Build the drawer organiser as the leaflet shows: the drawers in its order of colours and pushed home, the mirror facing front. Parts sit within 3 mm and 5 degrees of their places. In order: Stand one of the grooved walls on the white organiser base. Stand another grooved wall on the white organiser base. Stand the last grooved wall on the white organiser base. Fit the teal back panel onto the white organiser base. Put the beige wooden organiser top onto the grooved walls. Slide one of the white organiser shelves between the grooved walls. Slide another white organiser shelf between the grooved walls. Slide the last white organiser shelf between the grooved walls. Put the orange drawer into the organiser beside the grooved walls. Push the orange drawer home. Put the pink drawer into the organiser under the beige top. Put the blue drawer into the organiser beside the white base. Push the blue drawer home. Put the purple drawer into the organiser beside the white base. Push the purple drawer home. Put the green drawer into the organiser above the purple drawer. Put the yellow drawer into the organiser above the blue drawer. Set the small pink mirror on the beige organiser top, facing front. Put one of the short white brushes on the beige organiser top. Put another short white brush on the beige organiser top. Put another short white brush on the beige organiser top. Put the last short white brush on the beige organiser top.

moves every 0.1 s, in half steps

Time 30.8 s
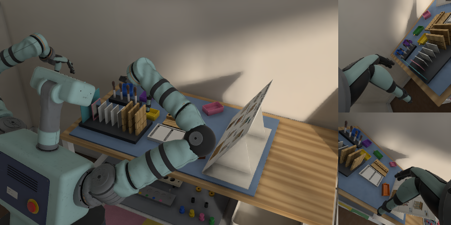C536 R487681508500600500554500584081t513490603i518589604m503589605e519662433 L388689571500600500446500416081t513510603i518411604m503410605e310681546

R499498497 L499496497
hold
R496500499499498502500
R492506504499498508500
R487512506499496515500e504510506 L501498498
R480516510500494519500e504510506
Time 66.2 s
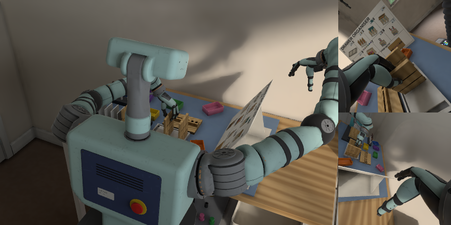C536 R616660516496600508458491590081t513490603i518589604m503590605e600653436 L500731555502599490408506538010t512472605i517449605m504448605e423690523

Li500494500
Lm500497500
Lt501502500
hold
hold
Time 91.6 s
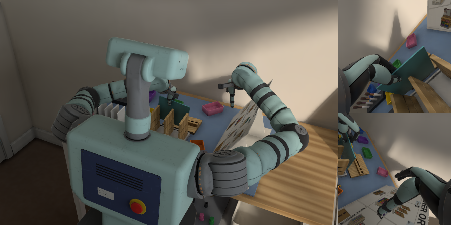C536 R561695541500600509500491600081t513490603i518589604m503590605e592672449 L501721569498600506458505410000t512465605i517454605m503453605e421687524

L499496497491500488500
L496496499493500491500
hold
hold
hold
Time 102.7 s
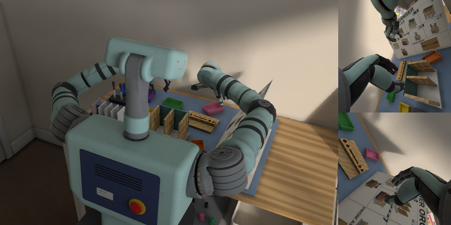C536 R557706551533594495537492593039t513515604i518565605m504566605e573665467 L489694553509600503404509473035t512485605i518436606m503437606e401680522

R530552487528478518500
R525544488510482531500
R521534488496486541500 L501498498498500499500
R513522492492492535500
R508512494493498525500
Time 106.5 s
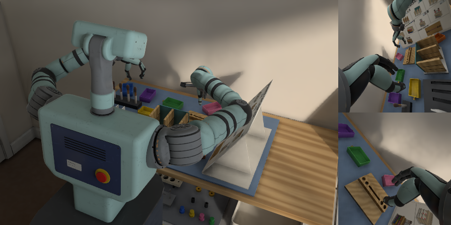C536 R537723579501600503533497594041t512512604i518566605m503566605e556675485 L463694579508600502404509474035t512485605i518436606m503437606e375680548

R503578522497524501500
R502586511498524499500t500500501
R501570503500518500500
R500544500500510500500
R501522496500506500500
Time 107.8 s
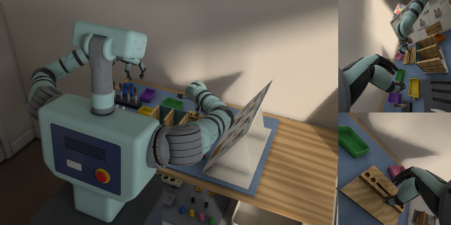C536 R538743583500600500550500586041t512512605i518566605m503566605e544685491 L463694579508600502404509474035t512485605i518436606m503437606e374680548

hold
R501512496
R501526496
R499530496
R499530496501498498500
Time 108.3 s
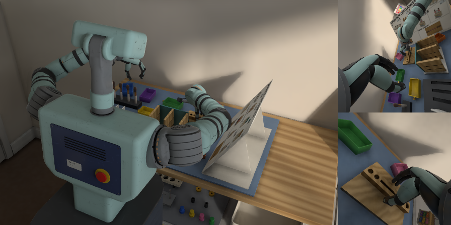C536 R538749583500600500550500586041t512512605i518566605m503566605e542687491 L463694579508600502404509474035t512485605i518436606m503437606e374680548

R501522496
R501512498500500500500
R499504497
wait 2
R501500496
Rt501503500i500497500m500497500
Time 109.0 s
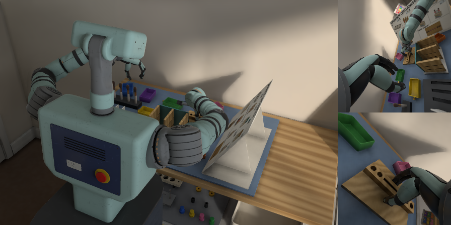C536 R538752583500600500550500587041t512513605i518566605m503566605e540689491 L463694579508600502404509474035t512485605i518436606m503437606e375680548

Rt501505500i500495500m500495500
hold
Rt501506500i500495500m500495500
Ri500496500m500495500
R501494498i500496500m500495500
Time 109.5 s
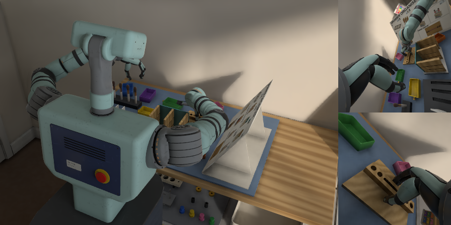C536 R538752583500600500550500587033t512514605i518560605m504560605e540689491 L463694579508600502404509474035t512485605i518436606m503437606e375680548

R501488498t500507499i500496500m500495500
R501480496t500506500i500501500m500500499
R500474494t500505500m500501500
R496462494501496504500t500500499i501500500m500499500e515480501
R491446495500490511500t500505498i500495499m500496499
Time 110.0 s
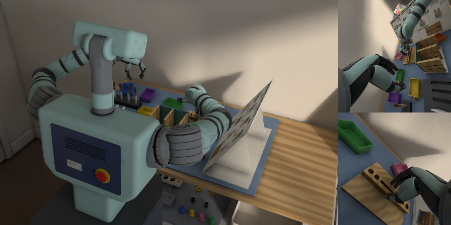C536 R537747583499600500549500587024t513522605i518559605m504558605e543686491 L463694579508600502404509474035t512485605i518436606m503437606e374680548

R486420493500482517500t501511497i500490498m500494498
R480394491498472523500t500501500i500499500m500498500
R482392485494460528500t500501501i500498501m500497501
R488404479489452530500t499499502i500499501m500497501
R496424475486452533500m500496500
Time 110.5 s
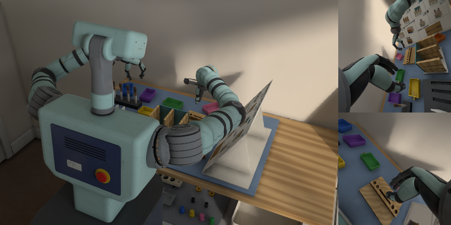C536 R532722580479597493519511598015t513526604i518553605m504552605e553677487 L463694579508600502404509474035t512485605i518436606m503437606e374680548

R501442473483458536500t500503500i500495500m500495500
R498452470479476541500t500505500i500496500m500495500
R492456470477496543500t500505500i500495500m500495500
R485456471478520539500t500505500i500495500m500495500
R473456474482540534500t500505500i500495500m500495500
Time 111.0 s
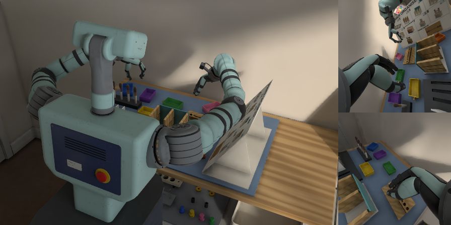C536 R529708573447580474499530595003t513531605i518547605m504545605e553674488 L463694580508600502404509474035t512485605i518436606m503437606e374680548

R466454477486548529500t500505500i500495500
R462452480491548525500i500497500m500499500
R468460482493538519500t501508498i499494498m500497499
R475472487495524515500t502514495i499490496m500495498
R486484493t502516493i499489495m500494497
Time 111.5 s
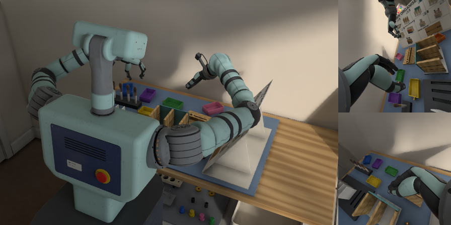C536 R520697569425565493527541587000t512536605i518543605m503541605e563673479 L463694579508600502404509474035t512485605i518436606m503437606e374680548

R497494497501502503500t502514494i499490496
Rm501497498
Rt502513494i498490496m501496498
hold
Rt502513494
Rt501505498i497495498m500499499
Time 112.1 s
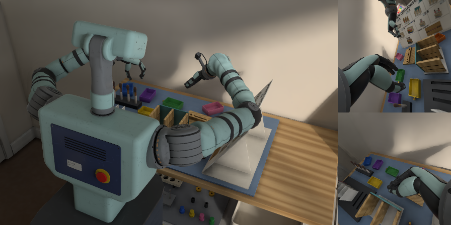C536 R519697569424565494527541587000t512539603i520541605m504540605e563673479 L463694579508600502404509474035t512485605i518436606m503437606e374680548

hold
Rt501506498
Rt503516494i498489495m500495498
R508502503500500494500t502510496i500493497m500500499
R519512513502502484500t502494500i501508500m500512501
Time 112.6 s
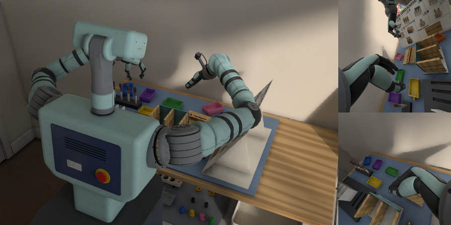C536 R520697569425566494528540587000t511537604i516543605m503541605e563672479 L463694579508600502404509474035t512485605i518436606m503437606e374680548

R533538526503502467500t502480502i501521501m499520502
R544570537505502451500t501475501i500521501m500521502
R547594540505504443500i500518500m501513500e463504534
R542608536505504438500t500489499m501509499
R532614528505504438500
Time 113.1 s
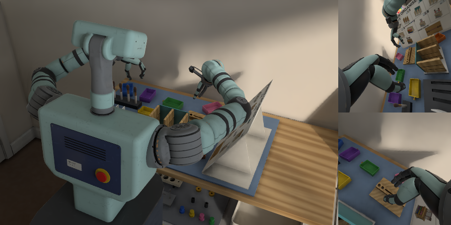C536 R531716578456590497542524587036t512515605i517564606m503563606e555673486 L463694579508600502404509474035t512485605i518436606m503437606e374680548

R522616521506504441500
R513596511505502449500
R505568504504500463500
R500536500503500480500
R499512497
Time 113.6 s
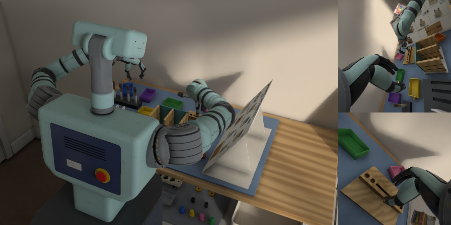C536 R537742583499600499550501587042t513512604i518567606m504567605e544682492 L463694579508600502404509474035t512485605i518436606m503437606e374680548

hold
hold
R502506494503502499500
R505516493
R502526494
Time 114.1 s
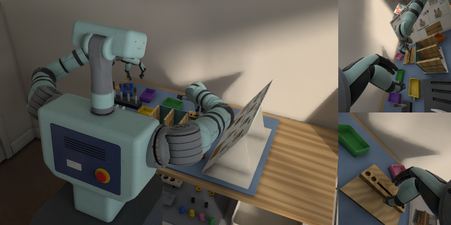C536 R538745583500600500551500586042t513512604i518567606m504567605e544683491 L463694579508600502404509474035t512485605i518436606m503437606e374680548

R501534496
R499530497
R499518497
R499506496
hold
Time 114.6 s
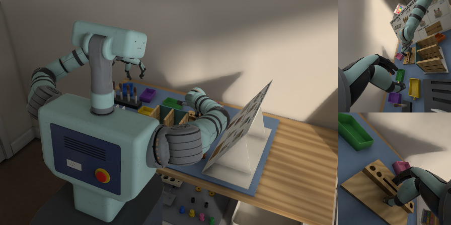C536 R538752583500600500551499586042t513512604i517567606m504567605e541687492 L463694579508600502404509474035t512485605i518436606m503437606e374680548

hold
hold
Rt500506500i500495500m500495500
hold
Ri500495500m500495500
Rt500504500i500494500m500495500
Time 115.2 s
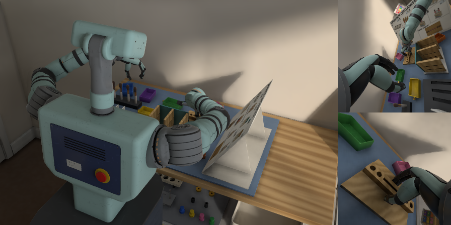C536 R538752583500600501551499586034t513517604i518564606m504562605e541687492 L463694579508600502404509474035t512485605i518436606m503437606e374680548

Rt500504500i500493500m500495500
Ri500493500m500495500
Rt500504500i500492499m500495500
Rt500504500i500492499m500499500
Rt500504500i500492499
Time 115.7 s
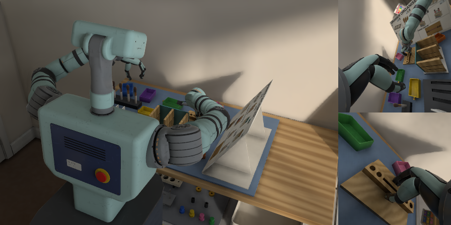C536 R538752583500600501551499586024t513521605i518557606m504558606e541687492 L463694579508600502404509474035t512485605i518436606m503437606e374680548

R499496496t500503499i500496499m500497499
R499490496t501510497i500492497m500494498
R499482496t501517495i499488496m500492497
R499476496t502519494i499488496
R499468496501500504500t502520494
R499458496500498513500
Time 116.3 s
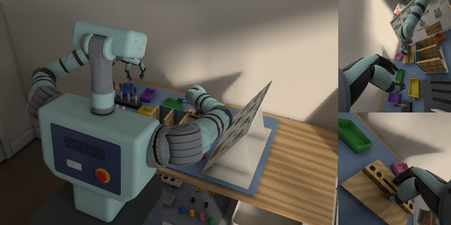C536 R538748583499600501550500586021t513522604i517555605m503556605e543685491 L463694579508600502404509474035t512485605i518436606m503437606e374680548

R498438493498498523500e530470494
R494412487496498535500e540462489
R488396481496498543500e540462482
R481390476496498547500e537464479
R474388472497498550500
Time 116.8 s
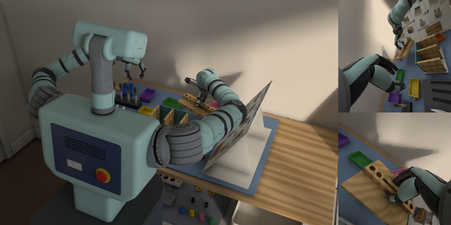C536 R534725579466594498546518587021t513522604i517555605m503556605e554675486 L463694579508600502404509474035t512485605i518436606m503437606e374680548

R467392467497498552500
R463398466495496551500
R458408464495496549500
R461428465496498541500
R472454471496498528500
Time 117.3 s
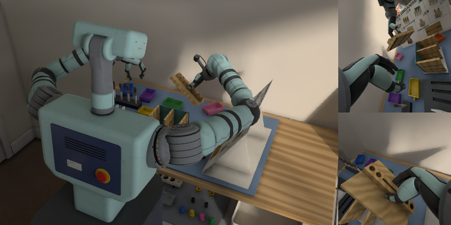C536 R523701572432573495533536587021t513522604i517555605m503556605e562671480 L463694579508600502404509474035t512485605i518436606m503437606e374680548

R481474481498498518500
hold
hold
hold
R499496497t501519494
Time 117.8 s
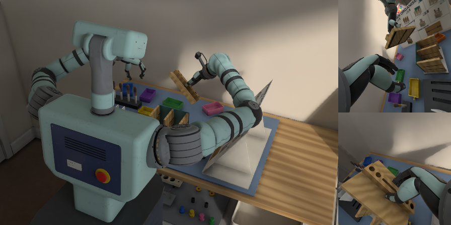C536 R520696569424565494528541587021t513522604i517555605m503556605e563672479 L463694579508600502404509474035t512485605i518436606m503437606e374680548

hold
R497496497
hold
hold
hold
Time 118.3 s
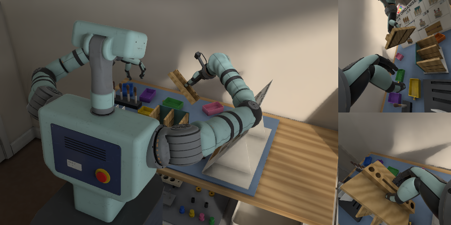C536 R519696569424565494528541587021t512522604i517555605m503556605e563672479 L463694579508600502404509474035t512485605i518436606m503437606e374680548

R491500490501500492500
R479506482503500480500
R462512470506498466500
R450520461506498451500
R444526459507498445500
